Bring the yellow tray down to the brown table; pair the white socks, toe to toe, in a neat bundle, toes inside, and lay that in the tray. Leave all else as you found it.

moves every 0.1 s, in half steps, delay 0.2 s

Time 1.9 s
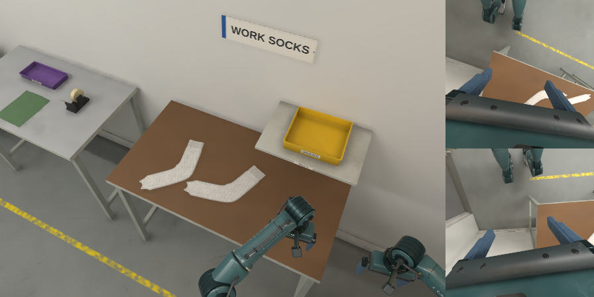C554 R620772327500600499404501529110e667736272 L552761351501600500404501529110e497737308

hold
R500496500 L500496500
R500488500e500488500 L500488500e500488500
R500478500e500476500 L500478500e500476500
R500468500e500464500 L500468500e498464499
R500458500e500460500 L500458500e500460500
R500446500e497456500 L500446500e504456501
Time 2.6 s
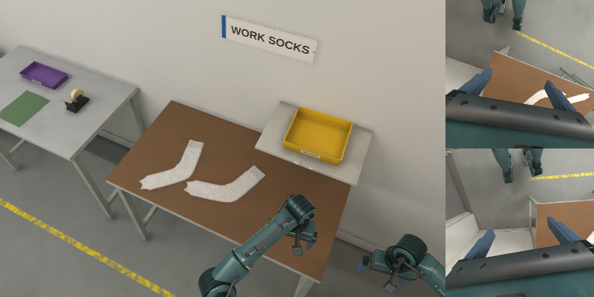C554 R620769327501600499404501529110e666734272 L552758351501600500404501529110e498735308

R500448500e497456500 L500448500e504456501
R500454500e500456500 L500454500e502456501
R500456500e500456500 L500456500e500456500
R500456500e500456500 L500456500e500456500
R500458500e500458500 L500458500e500456500
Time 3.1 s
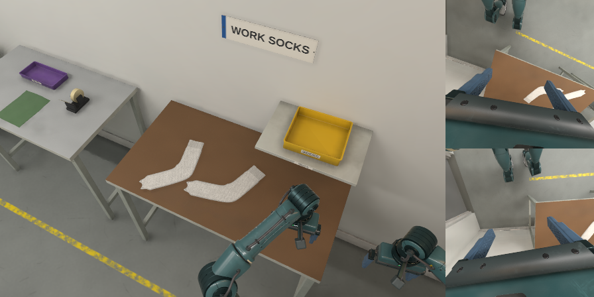C554 R620756327500600499404501529110e666723272 L552745351501600500404501529110e498724309

R500458500e500458500 L500458500e500458500
R500460500e500458500 L500460500e498458499
R500458500e500458500 L500458500e500458500
R500458500e500458500 L500458500e500458500
R500456500e500458500 L500456500e500458500
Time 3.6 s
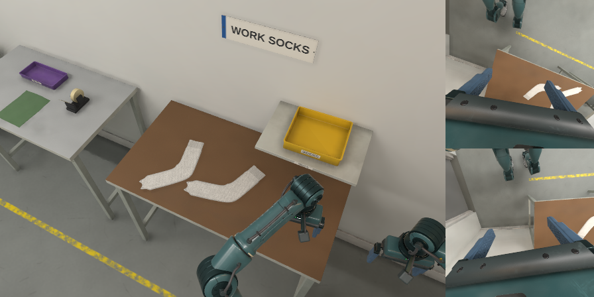C554 R620745327501600499404501529110e666711272 L552734351501600500404501529110e498712308

R500458500e500458500 L500458500e500458500
R500460500e500458500 L500460500e500458500
R500460500e500458500 L500460500e500458500
R500460500e502458501 L500460500e500458500
R500458500e502458501 L500458500e500458500
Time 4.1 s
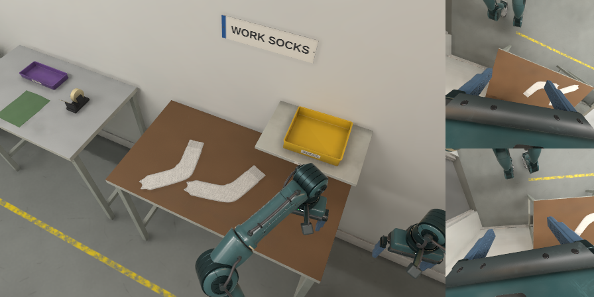C554 R620734327500600499404501529110e666700272 L552723351501600500404501529110e498701308

R500460500e500458500 L500458500e500458500
R500466500e501458498 L500464500e497460500
R500474500e503464500 L500476500e493464500
R500486500e503478500 L500488500e494480501
hold
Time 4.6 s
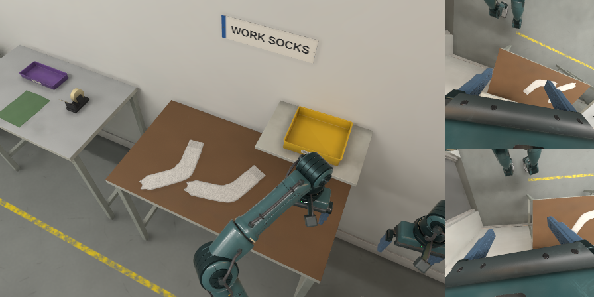C554 R620724327500600499404501529110e666689272 L552712351501600500404501529110e498690308

hold
hold
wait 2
B500501500
B501503500
B502505499
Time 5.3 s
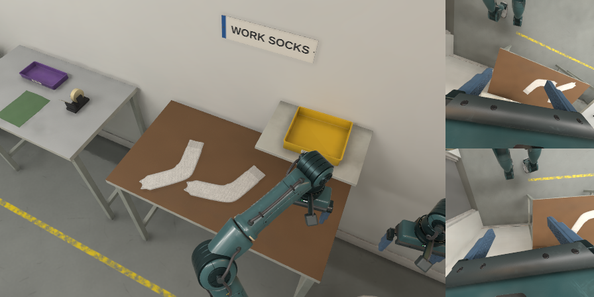C554 R620723327500600499404501529110e666686272 L552712351501600500404501529110e497688309

B502507499
B503508499
B504510499
B504512499
B504515498
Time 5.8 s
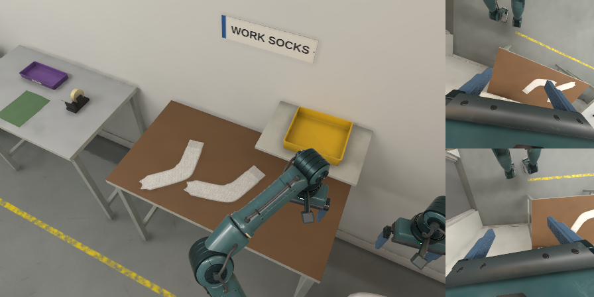C554 R618723329500600499404501529110e664686273 L550712352501600500404501529110e495688310

B505516498
B506518498
B507519498
B508521497
B508523497
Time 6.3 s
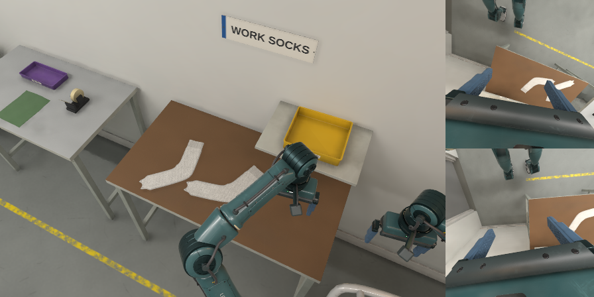C554 R611723333500600499405501530110e658686277 L544712357501600500404501530110e489688316

B508525497
B508526497
B509527497
B510529497
B511530497
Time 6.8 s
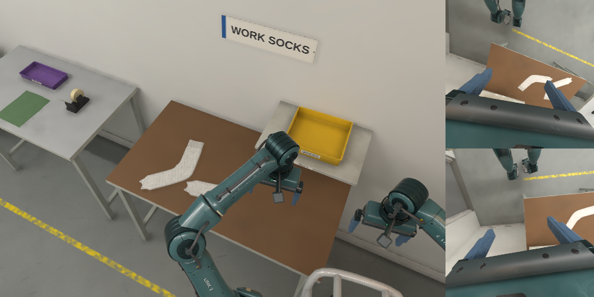C554 R602723341500600499405501531110e647686284 L534712365501600500405501531110e479688324

B511532496
B511532496
B511534496
B512535496
B512536496
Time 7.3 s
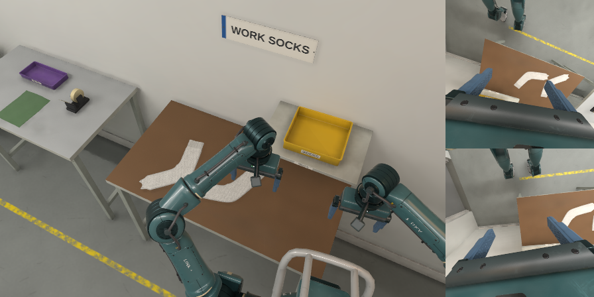C554 R589723350500600499405501532110e634686293 L522712376501600500405501532110e466688335

B513537496
B513538495
B513539495
B513539495
B514540496
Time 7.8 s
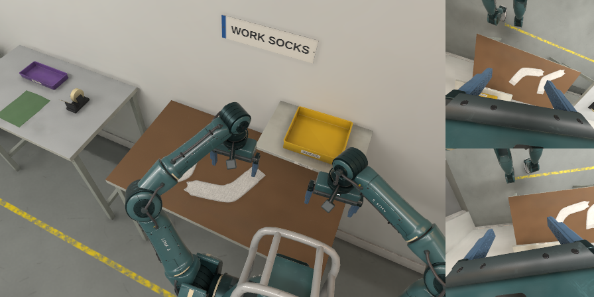C554 R575723362500600499406501534110e618686304 L508712389501600500406501533110e451688349

B514541496
B514541495
B514542495
B514542495
B514542495
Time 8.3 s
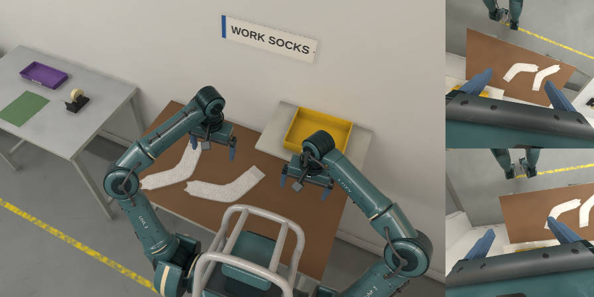C554 R558723375500600499406501535110e601686317 L492712403501600500406501535110e435688364

B515542495
B515543495
B515543495
B514542495
B514541495
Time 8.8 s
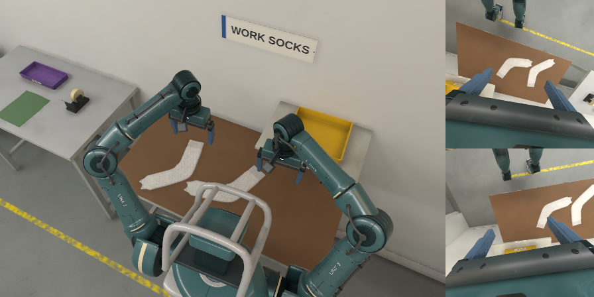C554 R542723389500600499407501537110e584686330 L476712418501600500407501537110e418688381

B514542495
B514542495
B514541495
B514540495
B514539496
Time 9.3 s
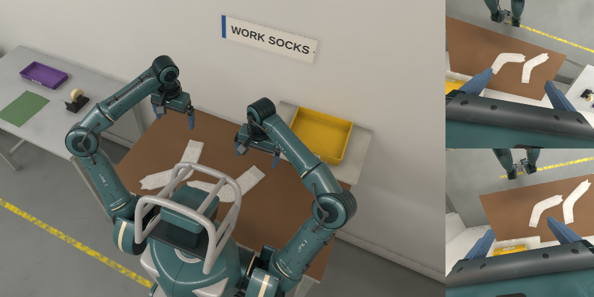C554 R525723404500600499408501539110e566686344 L460712434501600500408501538110e402688397

B513539496
B513538496
B512537495
B512536495
B512536496
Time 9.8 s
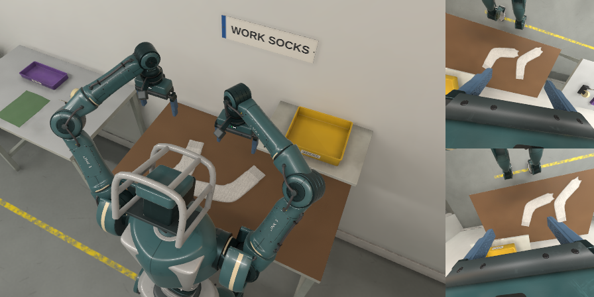C554 R510723418500600499408501540110e550686357 L445712449501600500408501540110e386688413

B512535496
B511533496
B511531496
B510530497
B510529497
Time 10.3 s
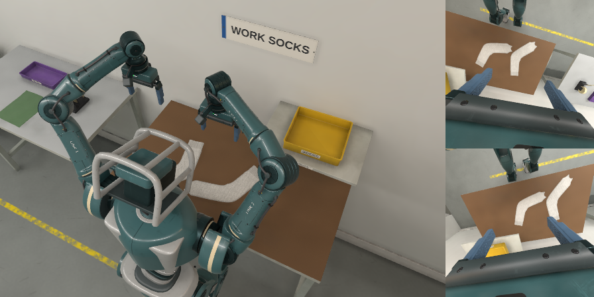C554 R497723430500600499409501542110e536686369 L433712462501600500409501541110e373688428

B509528497
B509526497
B508525497
B508523497
B507521497
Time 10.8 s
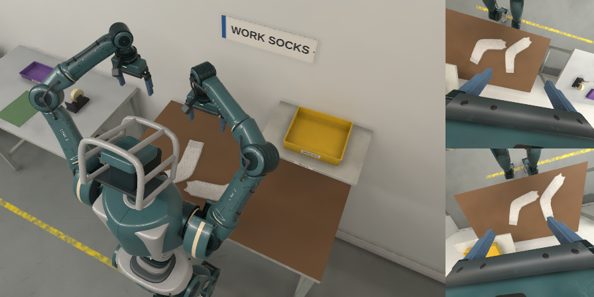C554 R486723440500600499410501543110e524686379 L422712473501600500409501542110e362688439

B507519498
B506518498
B506516498
B505514498
B504512499
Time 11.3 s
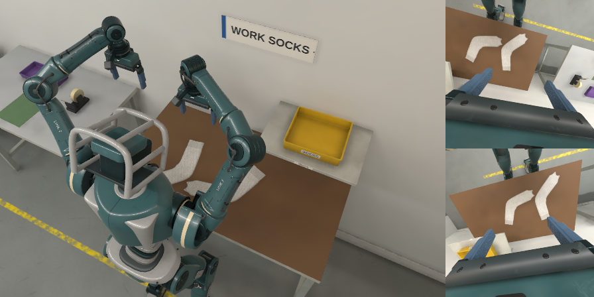C554 R479723448500600499410501543110e516686386 L415712481501600500410501543110e355688448

B503511499
B503509499
B502507499
B502505499
hold
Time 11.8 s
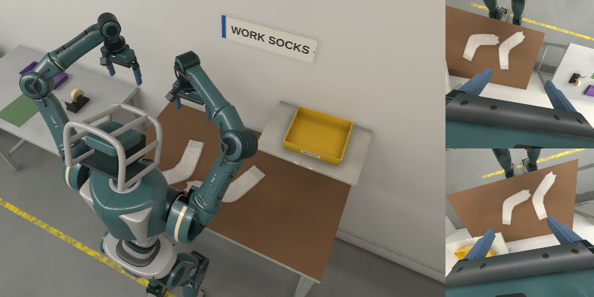C554 R474723452500600499410501544110e512686390 L411712486501600500410501544110e350688453

hold
hold
hold
hold
hold
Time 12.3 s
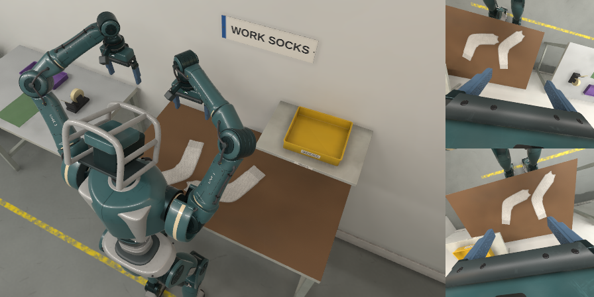C554 R474723453500600499410501544110e511686391 L410712487501600500410501544110e350688454

R500494500 L500494500
R500480500e500482500 L500480500e500482500
R500464500e500464500 L500466500e500464500
R500458500e500454500 L500458500e499456502
R500464500e501458498 L500462500e497460500
R500476500e503472500 L500474500e497472500
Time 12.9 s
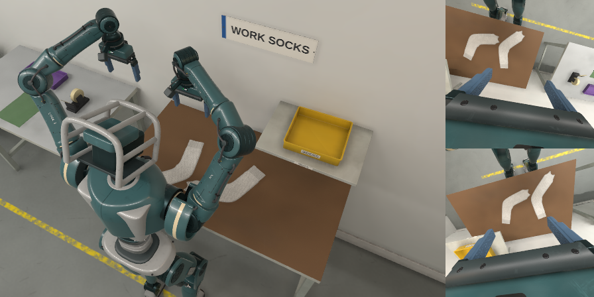C554 R474719453500600499410501544110e510683391 L410707487501600500410501544110e350684454

hold
L500500500
hold
hold
R540520500500516500460
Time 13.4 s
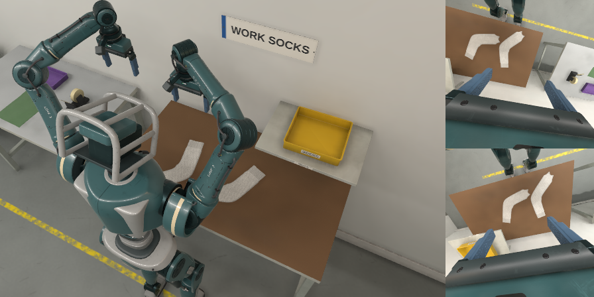C554 R474714453500600499410501544110e511677391 L410702487501600500410501544110e350678454

R580542503500532500460
R603554503500538500460e552522471
R603554503500538500460e546522469
R598550503500538500462e552532477
R598550503500538500500e558542486
